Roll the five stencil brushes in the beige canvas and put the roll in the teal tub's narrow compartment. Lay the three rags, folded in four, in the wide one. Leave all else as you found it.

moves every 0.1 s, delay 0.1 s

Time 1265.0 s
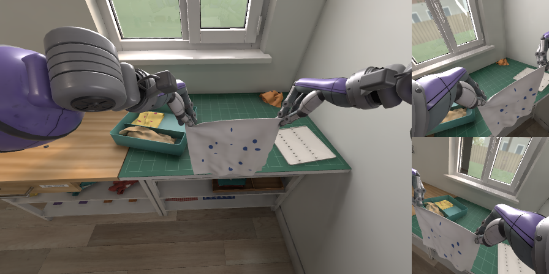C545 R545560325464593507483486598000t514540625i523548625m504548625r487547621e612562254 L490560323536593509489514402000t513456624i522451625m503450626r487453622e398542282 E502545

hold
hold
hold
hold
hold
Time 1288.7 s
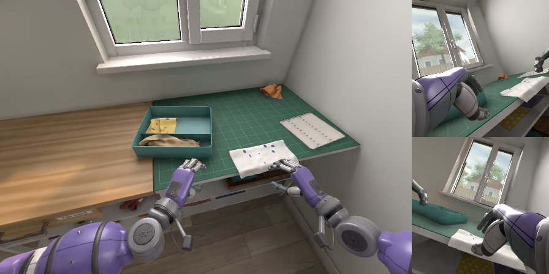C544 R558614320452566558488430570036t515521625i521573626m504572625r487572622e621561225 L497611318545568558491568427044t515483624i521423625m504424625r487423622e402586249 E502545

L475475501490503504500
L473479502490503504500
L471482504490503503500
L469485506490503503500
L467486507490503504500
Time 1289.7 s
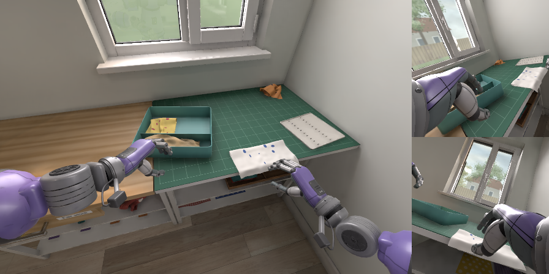C544 R558614320452566558488430570036t515521625i521573626m504572625r487572622e621561225 L470595321540587529476541412045t515483624i521423625m504423625r487422622e380550249 E502545

L500500500
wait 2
L500500500
R499500500
R494501497499498500500
R486503493499495499500
R477505489498491498500e497507499
R469507484497488496500e496509498
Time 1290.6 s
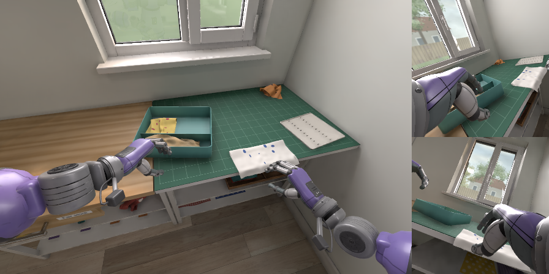C544 R554615318450567555484431570036t515521625i521573626m504572625r487572622e621562225 L470595321540587529476541412045t515483624i521423625m504423625r487422622e380549249 E502545

R462510479496485494500e495511498
R459512475495483493500e493513499
R458513472495483490500e492515498
R461514472496484487500e491516498
R465514474497486485500e490518499
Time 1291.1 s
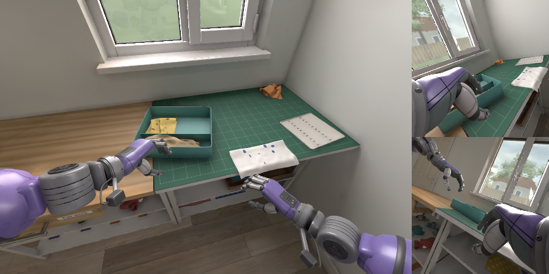C544 R534622305448578535456440567036t515521625i521573626m504572625r487572622e617569224 L470596321540587529476541412045t515483624i521423625m504423625r487422622e380550249 E502545

R471513478499489482500e488518499
R480511485501493480500e487518498
R488508493502498479500e486519498
R496504503503505480500e485520498
R503499512504513483500e483520498
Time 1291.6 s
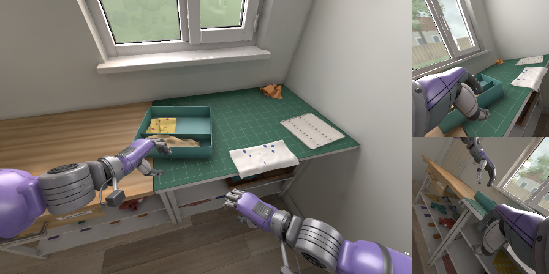C544 R523628297473592530431460561036t515521625i521573626m504572625r487572622e611579222 L470595321540587529476541412045t515483624i521423625m504423625r487422622e380550249 E502545

R510494518504520487500e483519499
R514491521504526493500e482519500
R516489523504531500500e482518501
R515488523505532506500e482516502
R513488521506530509500e483513503
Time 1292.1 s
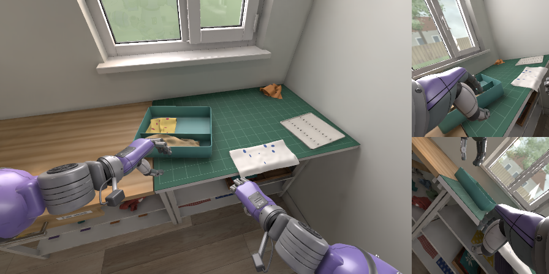C544 R530624307500592540458464583036t515521625i521573626m504572625r487572622e602588222 L470595321540587529476541412045t515483624i521423625m504423625r487422622e380549249 E502545

R512488518506526510500e485512504
R511487514507522510500e488510503
R509488511507519509500e490508503
R506489508507515508500e492506502
R505492506505510506500e494504501
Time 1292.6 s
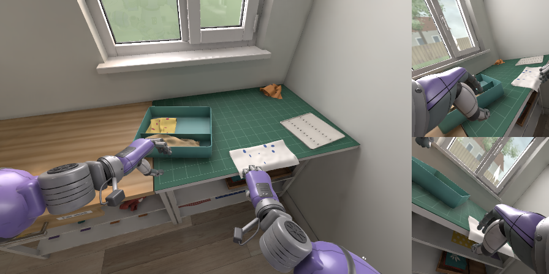C544 R536617315503587550501450587036t515521625i521573626m504572625r487572622e595594224 L470595321540587529476541412045t515483624i521423625m504423625r487422622e380549249 E502545

R503496503503506503500e496503500
hold
R500500500
hold
hold
R500503501502501500500t500496500i500504500m500505500r500505500
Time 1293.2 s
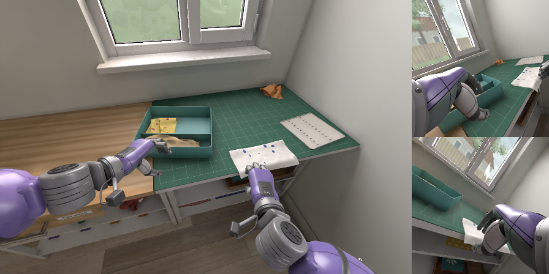C544 R537615316503585553510447584036t515521625i521573626m504572625r487572622e593595224 L470595321540587529476541412045t515483624i521423625m504423625r487422622e380550249 E502545

R499507502505503499500t500495500
R497512503509505498500i500504500
R497514504512506497500
R496517505513506496500
R497516505513506496500
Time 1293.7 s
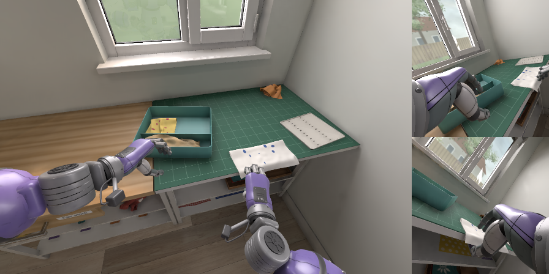C544 R536620318510576564514436575046t515516625i521577626m504577625r487577622e588599221 L470595321540587529476541412045t515483624i521423625m504423625r487422622e380550249 E502545

R497517506513507496500
R497515506513506496500
R497513509512505497500
R499510512509504498500
R502507515505503499500
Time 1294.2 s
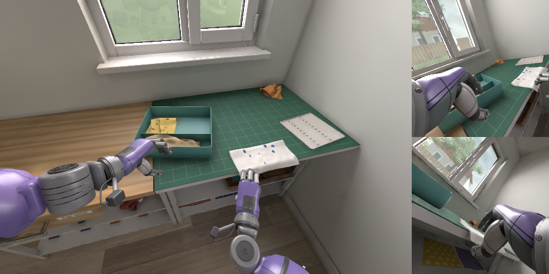C544 R535627323522560577516420557046t515516625i521577626m504577625r487577622e577604221 L470595321540587529476541412045t515483624i521423625m504423625r487422622e380550249 E502545

R503504517
R504503520
R505502520e500500516
R504501516
R503500511
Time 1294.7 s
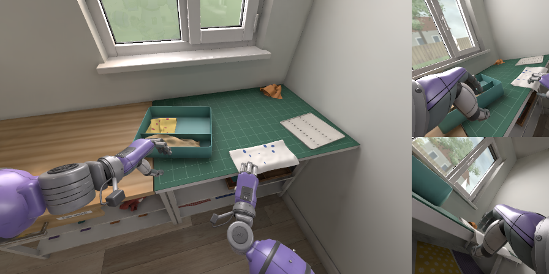C544 R537629332524557578517418555046t515516625i521577626m504577625r487577622e574605227 L470595321540587529476541412045t515483624i521423625m504423625r487422622e380550249 E502545

R501500506
hold
hold
hold
R500498500
R500496501499500500500
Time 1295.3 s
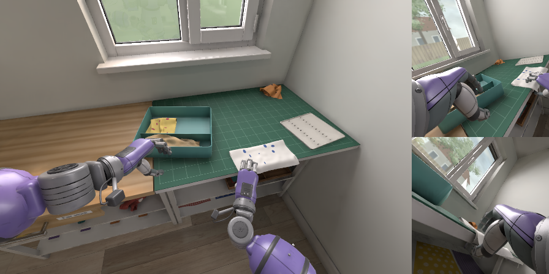C544 R537629334524557578517418555046t515516625i521577626m504577625r487577622e573605230 L470595321540587529476541412045t515483624i521423625m504423625r487422622e380549249 E502545

R501492501497500501500
R501489502496500501500
R500489501496500501500
R500489501496500501500
R500492501497500501500
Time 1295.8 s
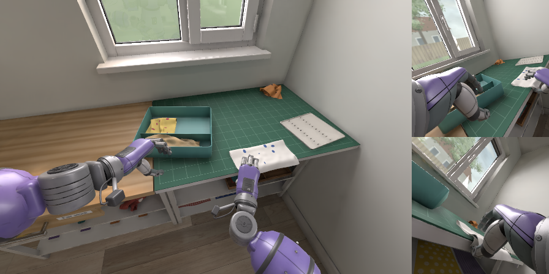C544 R538624335523562575518422559046t515516625i521577626m504577625r487577622e574604229 L470595321540587529476541412045t515483624i521423625m504423625r487422622e380549249 E502545

R500494501498500501500
hold
hold
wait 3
R501500500
hold
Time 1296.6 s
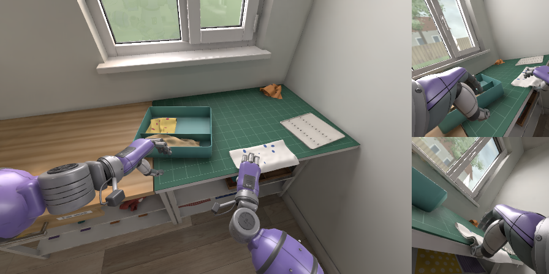C544 R538622335522564573519423561046t515516625i521577626m504577625r487577622e575604229 L470595321540587529476541412045t515483624i521423625m504423625r487422622e380549249 E502545

hold
hold
R500501499499500500500t500507500i500495500m500495500r500495500
R499501499498500500500
R499501499497500501500t500507500i500494500m500495500r500494500
R499500499497500501500t500506500i500494500m500495500r500494500
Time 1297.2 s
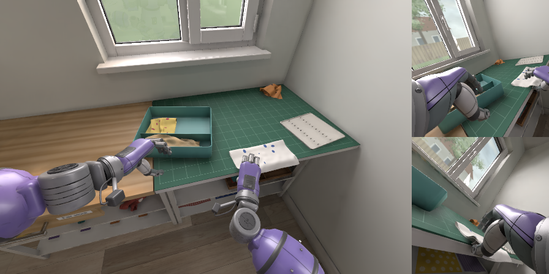C544 R538623335522565572519424563038t515521625i521574626m504573625r487574622e575604229 L470595321540587529476541412045t515483624i521423625m504423625r487422622e380549249 E502545

R500501498497500501500t500505500i500494500m500495500r500494500
R500501498497500501500t500505500i500494500m500495500r500494500
R500501499497500501500t500506500i500494500m500495500r500494500
R499501499497500501500t500506500i500494500m500495500r500494500
R499501499497500501500t500506500i500494500m500495500r500494500
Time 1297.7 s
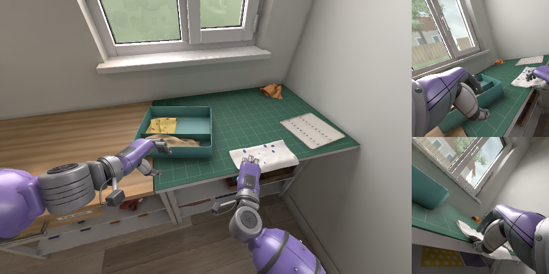C544 R537623334521570569520428567022t515528625i521565626m504566625r487565622e575604229 L470595321540587529476541412045t515483624i521423625m504423625r487422622e380549249 E502545

R499501499497500501500t500506500i500494500m500495500r500494500
R500500499497500501500t500506500i500494500m500495500r500494500
R500501498497500501500t500506500i500494500m500495500r500494500
R500501498497500501500t500506500i500494500m500495500r500494500
R500501499497500501500t500507499i500493499m500495500r500494499
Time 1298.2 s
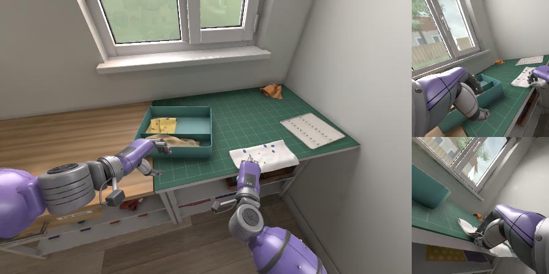C544 R537624333519574565522432570005t515537625i521556626m504558625r487555622e575604229 L470595321540587529476541412045t515483624i521423625m504423625r487422622e380549249 E502545

R500500500t500508499i500492498m500495500r500494499
Rm500494500r500495500
Rt500504499i499496499m500494500
Rt500504498m500493499
Rt501512496i498493497m500496497
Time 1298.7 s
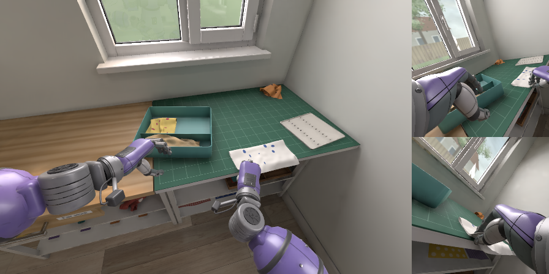C544 R537624333519575563522434572000t515538626i522553627m504553627r487547622e575604229 L470595321540587529476541412045t515483624i521423625m504423625r487422622e380549249 E502545

Rt502520494i498489496m501496497
Rt502526491i498487495m501495496
hold
hold
R500499500499500500500
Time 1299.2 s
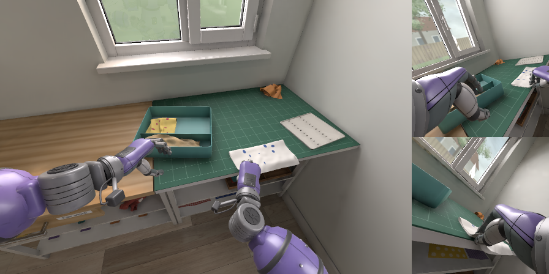C544 R537624333519575563522434572000t514539626i519553626m504553626r487547622e575604229 L470595321540587529476541412045t515483624i521423625m504423625r487422622e380549249 E502545

R501496502497500501500
R501491505494500502500
R502485508489500503500
R501480510486500504500e501496523
R502478511488499503500e502495526
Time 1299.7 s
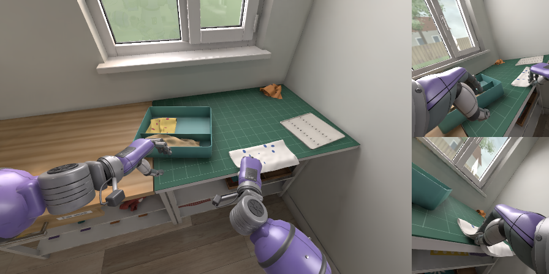C544 R537621334517581556524442578000t514539626i519553626m504553626r487547622e575604232 L470595321540587529476541412045t515483624i521423625m504423625r487422622e380549249 E502545

R502477512490498502500
R502478512492498502500
R502477513493498502500
R503478513493498502500
R503477513493498502500
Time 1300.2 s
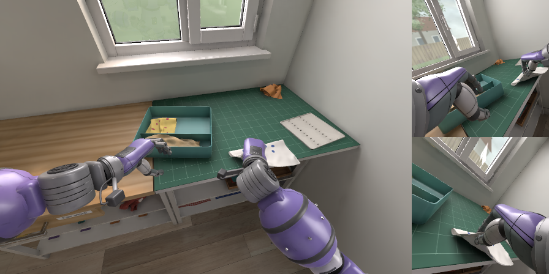C544 R538610340512590541524457587000t514539626i519553626m504553626r487547622e575601245 L470595321540587529476541412045t515483624i521423625m504423625r487422622e380549249 E502545

R502477513493498502500
R502477513494498502500
R502476513494498502500
R502476513494498501500e498486527
R500477512496498501500e499486525
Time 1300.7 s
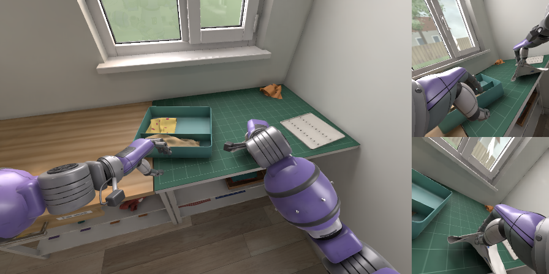C544 R539598346507595530522469593000t514539626i519553626m504553626r487547622e573596258 L470595321540587529476541412045t515483624i521423625m504423625r487422622e380549249 E502545

R500477512498498501500
R500477511499498500500
R500476511499497500500
R499476511499497500500
R499475511
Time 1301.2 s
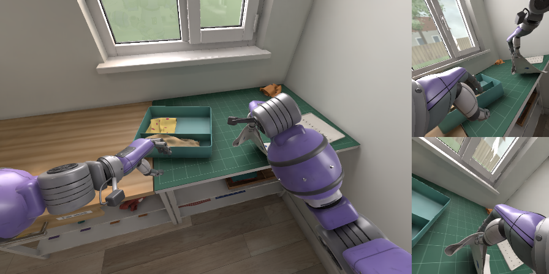C544 R539586352505597526518474595000t514539626i519553626m504553626r487547622e572590269 L470595321540587529476541412045t515483624i521423625m504423625r487422622e380549249 E502545

R499477511499498500500
R499477511499497500500
R499476511500497500500
R498477510500497500500
R499481508
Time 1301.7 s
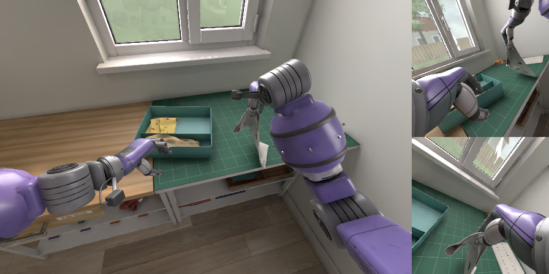C544 R539574358504597525514475596000t514539626i519553626m504553626r487547622e570582278 L470595321540587529476541412045t515483624i521423625m504423625r487422622e380549249 E502545

R499486506499499501500
R500493503
R500498501
hold
hold
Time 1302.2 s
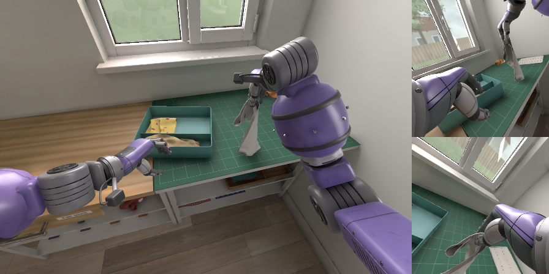C544 R538568360502597524512476596000t514539626i519553626m504553626r487547622e569578283 L470595321540587529476541412045t515483624i521423625m504423625r487422622e380549249 E502545

hold
hold
hold
hold
hold
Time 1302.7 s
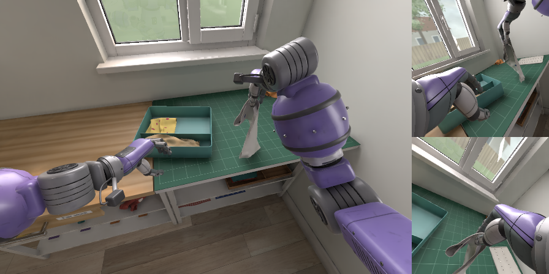C544 R538568360502597524512476596000t514539626i519553626m504553626r487547622e569578283 L470595321540587529476541412045t515483624i521423625m504423625r487422622e380549249 E502545

hold
hold
hold
hold
hold
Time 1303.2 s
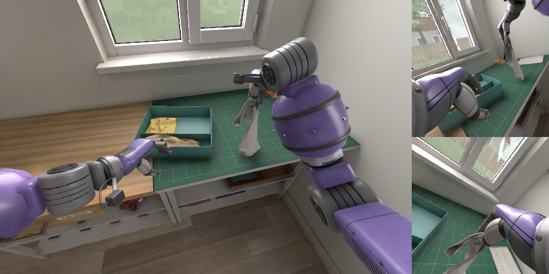C544 R538568360502597524512476596000t514539626i519553626m504553626r487547622e569578283 L470595321540587529476541412045t515483624i521423625m504423625r487422622e380549249 E502545

hold
hold
hold
Lt500498500m500501500r500501500
L503499502500498498500t500496500r500502500e502501504
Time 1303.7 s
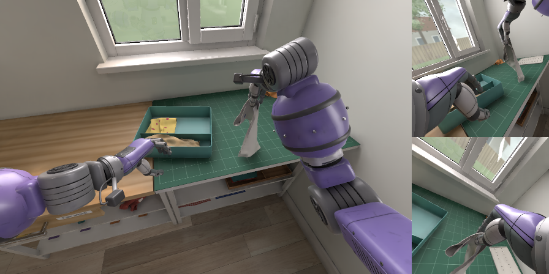C544 R538568360502597524512476596000t514539626i519553626m504553626r487547622e569578283 L470595321540587529476541412045t515483624i521423625m504423625r487422622e380549249 E502545

L507498503500495496500t500492499i500503500m500502500
L513497505500492493500t500499500i500500501m500501500
L517497506499490490500t500502500i500501500
L518497507499490489500
L519496508500489488500i500501500
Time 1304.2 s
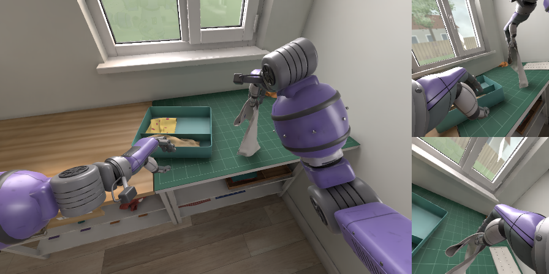C544 R538568360502597524512476596000t514539626i519553626m504553626r487547622e569578282 L475594323545583533489542410040t515479624i521424626m504425625r487424622e383555252 E502545

L519496508500489488500
L519496507500489489500
L519496507500489489500e521526512
L519496508500489489500
L519496508499489489500
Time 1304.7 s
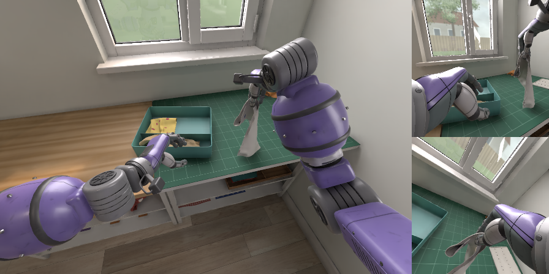C544 R538568360502597524512476596000t514539626i519553626m504553626r487547622e569578283 L485591327554573542515541410042t515481624i521424626m504425625r487424622e392569258 E502545

L519497507499489489500
L519496507500489488500
L519496507500489488500
L519496507500489489500e533524508
L520496507500489489500e534521508
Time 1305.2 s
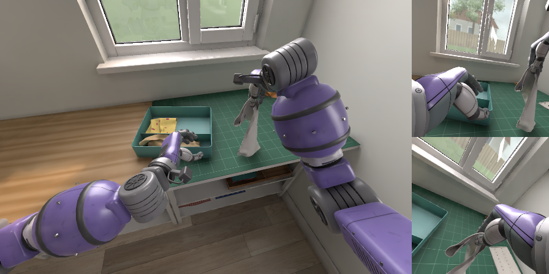C544 R538568360502597524512476596000t514539626i519553626m504553626r487547622e569578282 L495589331559561553541534415042t515481624i521424626m504425625r487424622e406583262 E502545

L520496508500489489500
L520496508500489489500
L520497507499489489500
L520496507499489488500
L520496508500489489500
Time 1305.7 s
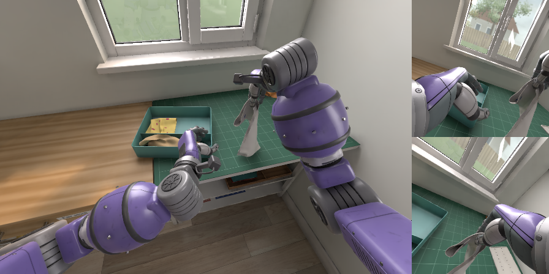C544 R538568360502597524512476596000t514539626i519553626m504553626r487547622e569578282 L505587336558550564563523425042t515481624i521424626m504425625r487424622e425593265 E502545

L520497508500489489500e539509504
L519498509500489489500e537506504
L519499510500489489500e537504503
L520499512500489489500
L519500512500491491500
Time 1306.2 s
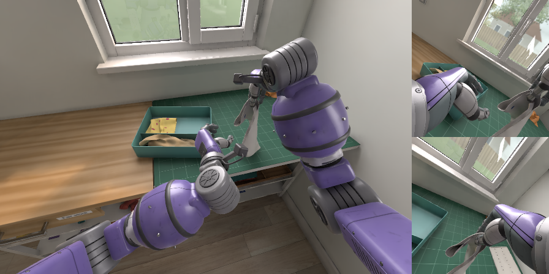C544 R538568360503597524512476596000t514539626i519553626m504553626r487547622e569578283 L515585341553539575579508440042t515481624i521424626m504425625r487424622e445598266 E502545

L519502516499494494500
L517505518
L513505517
L508505513
L504503507
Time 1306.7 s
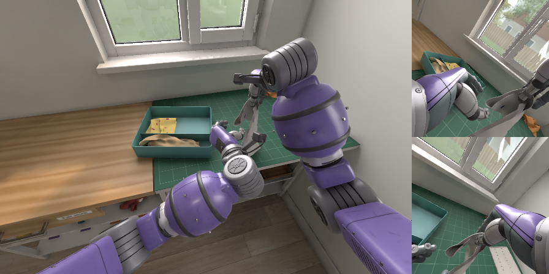C544 R538568360502597524512476596000t514539626i519553626m504553626r487547622e569578282 L524586349549535580585500447042t515481624i521424626m504425625r487424622e459597268 E502545

Le499498504
L500500500
hold
hold
hold
L502501502
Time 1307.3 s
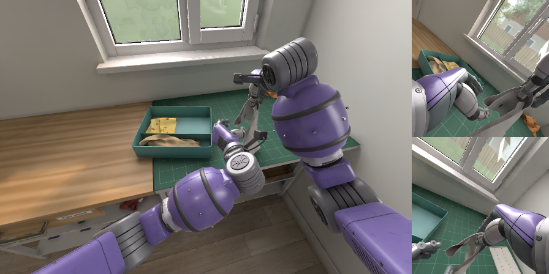C544 R538568360502597524512476596000t514539626i519553626m504553626r487547622e569578282 L525587351550535580585500447042t515481624i521424626m504425625r487424622e459596270 E502545

L503502505
L505503508
L506504511
L507504512
L507505511
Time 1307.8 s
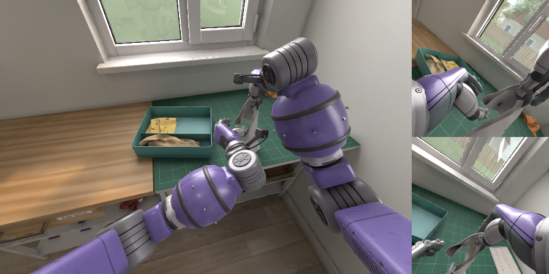C544 R538568360502597524512476596000t514539626i519553626m504553626r487547622e569578283 L527588354550535580585500447042t515481624i521424626m504425625r487424622e462595271 E502545

L505504509e503495507
L504502507e500494508
Le498496506
L501501501
hold
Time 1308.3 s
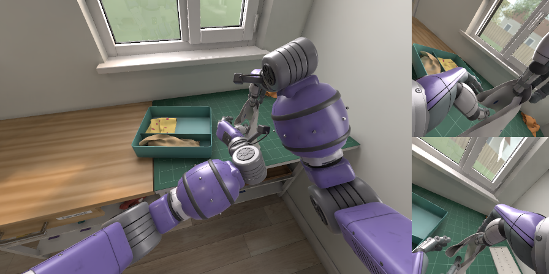C544 R538568360502597524512476596000t514539626i519553626m504553626r487547622e569578283 L530589358550535580585500447042t515481624i521424626m504425625r487424622e463592274 E502545

hold
hold
hold
hold
L501500499
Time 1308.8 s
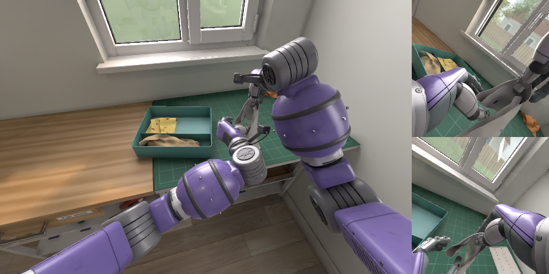C544 R538568360502597524512476596000t514539626i519553626m504553626r487547622e569578283 L530590358550535580585500447042t515481624i521424626m504425625r487424622e463592274 E502545

hold
hold
hold
hold
hold
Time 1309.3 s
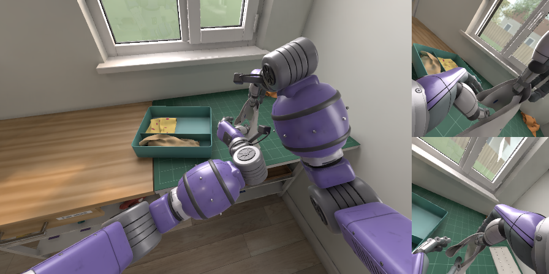C544 R538568360502597524512476596000t514539626i519553626m504553626r487547622e569578283 L530590358550535580585500447042t515481624i521424626m504425625r487424622e463592274 E502545

Lt500499500i500502500m500502500r500502500
Lt500495500i500506500m500505500r500506500
Lm500505500
Lt500496500i500506500m500505500r500506500
Lt500496500i500506500m500505500r500506500
Lt500496500i500506500m500505500r500506500
Lt500496500i500506500m500505500r500506500
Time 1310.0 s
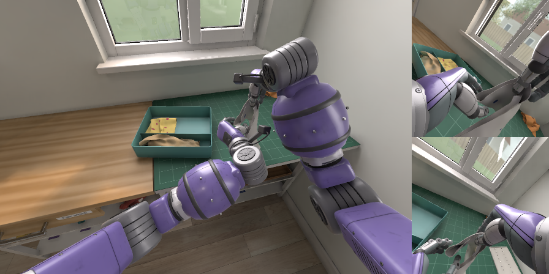C544 R538568360502597524512476596000t514539626i519553626m504553626r487547622e569578283 L530590358550535580585500447029t515476624i521433626m504432625r487432622e463592274 E502545

Lt500496500i500506500m500505500r500506500
Lt500496500i500506500m500505500r500506500
Lt500496500i500506500m500505500r500506500
Lt500495500i500507500m500505500r500506500
Lt500495500i500507500m500505500r500506500
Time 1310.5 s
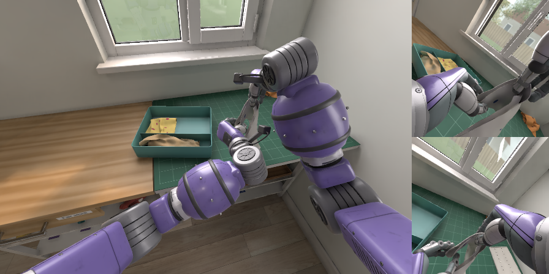C544 R538568360502597524512476596000t514539626i519553626m504553626r487547622e569578283 L530590358550535580585500447014t515470624i521442626m504439625r487442622e463592274 E502545

Lt500495500i500507499m500505500r500506500
Lt499495500i500508498m500506500r500506499
Lt499494500m500506500r500506499
Lt499493499m500507499
Lt500492499i500503499m500506499
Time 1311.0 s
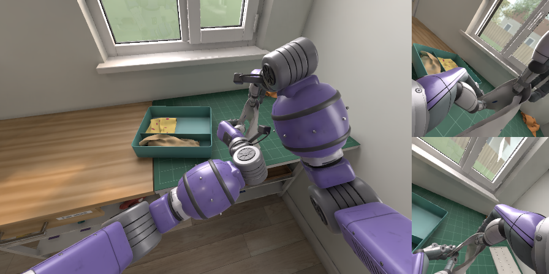C544 R538568360502597524512476596000t514539626i519553626m504553626r487547622e569578283 L530590358550535580585500447001t515465625i521450625m504447626r487451621e463592274 E502545

Lt500492498i500504499m500502499
Lt502479492i499512495m501505497
Lt503467485i497519491m501509495
Lt504463481i496522489m501511494
Lt504464482
hold
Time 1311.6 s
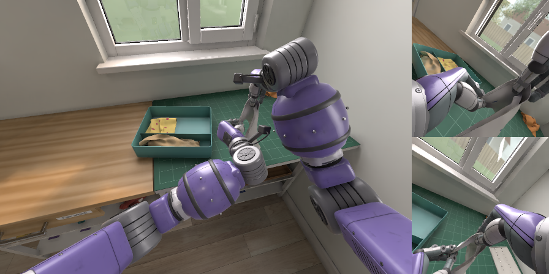C544 R538568360502597524512476596000t514539626i519553626m504553626r487547622e569578283 L530589358550535580585500447000t515462625i522450626m503451625r487453621e463592274 E502545

hold
Lm503509495
hold
hold
hold
hold
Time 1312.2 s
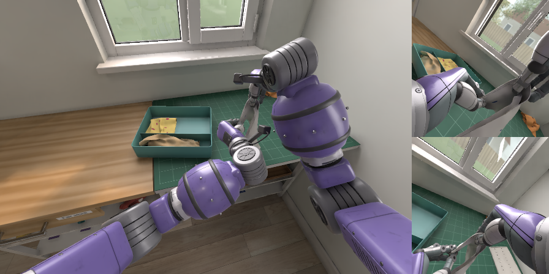C544 R538568360502597524512476596000t514539626i519553626m504553626r487547622e569578283 L530590358550535580585500447000t515461625i522450626m506450626r487453621e463592274 E502545

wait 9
R500499500501499501500 L498498500500502502500
R501498500501497502500 L497496501500504504500
R502497500501496504500 L495493501500506506500
R502496500501496506500 L494491501499507507500
R502496500501495507500 L493490501499508508500
R502496500501494507500 L493490502499508508500
